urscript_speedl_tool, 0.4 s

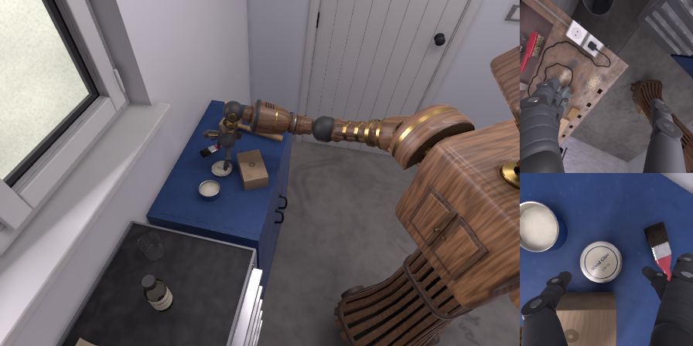R -164 950 893, -26 96 -5, -30 -4 95, 105, tips 0 -62 145, 23 100 132, 0 61 146, -23 99 133. L 331 589 -376, 0 100 0, -32 0 95, 126, tips 0 76 145, 23 -74 147, 0 -74 147, -23 -74 147. Camera 1925, -1 76 64, 100 1 0

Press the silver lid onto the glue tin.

speedl(in_tool([0.010, -0.017, 0.027, -0.03, 0.09, 0.37]), a=5) # right
rq_move(41) # right
set_thumb([0.000, 0.000, 0.000]) # right
set_index([0.000, 0.000, 0.000]) # right
set_middle([0.000, 0.000, 0.000]) # right
set_ring([0.000, 0.000, 0.000]) # right
speedl(in_tool([0.000, 0.000, 0.000, 0.00, 0.00, 0.00]), a=5) # left
rq_move(0) # left
set_thumb([0.000, 0.000, 0.000]) # left
set_index([0.000, 0.000, 0.000]) # left
set_middle([0.000, 0.000, 0.000]) # left
set_ring([0.000, 0.000, 0.000]) # left
